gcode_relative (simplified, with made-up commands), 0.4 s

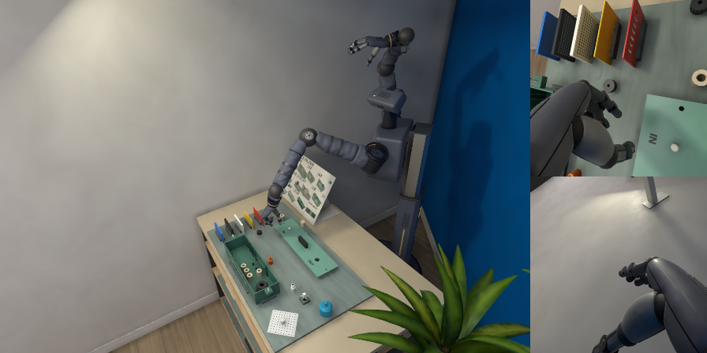R 222 8 826, 68 7 -73, 59 54 60, 96, tips 15 -12 123, 21 106 124, 4 106 125, -13 107 122, -28 104 102. L 466 538 97, -37 -5 -93, -90 -21 37, 23, tips 15 -21 124, 15 -74 125, 6 -43 74, -10 -41 66, -21 -39 59. Base. Camera -243 1629 1219, 47 -70 -53, -86 -51 -10

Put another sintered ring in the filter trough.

T2 G91 G1 X14.2 Y-61.1 Z-13.5 A3.1 B-6.4 C-23.6 S22.7
